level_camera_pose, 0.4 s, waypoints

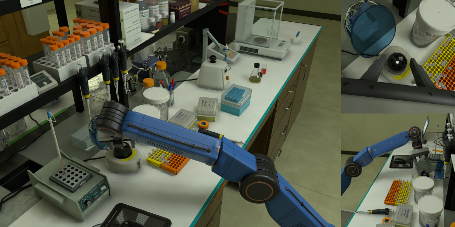R -193 772 970, -4 82 57, 100 0 8, 71. Camera 1772, -1 55 84, 100 1 0
R452693493496582557600500508071

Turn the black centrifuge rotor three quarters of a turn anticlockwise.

R452693493495582557600500509056
